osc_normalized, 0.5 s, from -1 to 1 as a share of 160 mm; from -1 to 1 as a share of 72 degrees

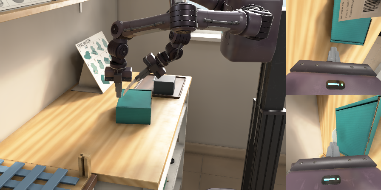R 517 4 1039, 76 -1 -64, -64 1 -76, 0. L 596 135 1007, 0 -14 -99, -100 1 0, 0. Base. Camera 483 1500 1534, 1 -93 -36, -100 -1 2

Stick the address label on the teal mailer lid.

[-0.085, 0.004, -0.285, 0.000, 0.000, -0.013, 1.00, -0.057, -0.395, -0.072, 0.056, -0.012, -0.009, 0.99, 0.000, 0.000, 0.000]
